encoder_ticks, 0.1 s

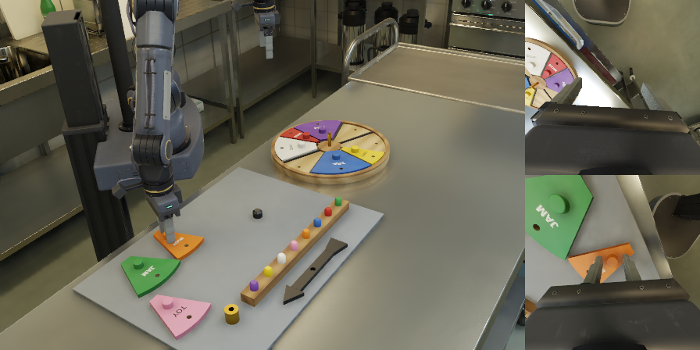R joints 54 13 -42 122 21 29 -128, 57 -517 879, 0 0 -100, -32 95 0, 36. L joints -28 19 -5 99 -18 71 30, 413 113 1078, 0 0 -100, 0 100 0, 110. Torso joints 537. Base. Camera 147 -1597 1666, 11 85 -52, 98 -17 -6
2657,2201,1572,3439,2285,2378,591,36,1728,2267,1987,3178,1847,2850,2392,110,537,0,0,2048

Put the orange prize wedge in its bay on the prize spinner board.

2655,2199,1572,3441,2284,2374,592,0,1728,2267,1987,3178,1847,2850,2392,110,537,0,0,2048
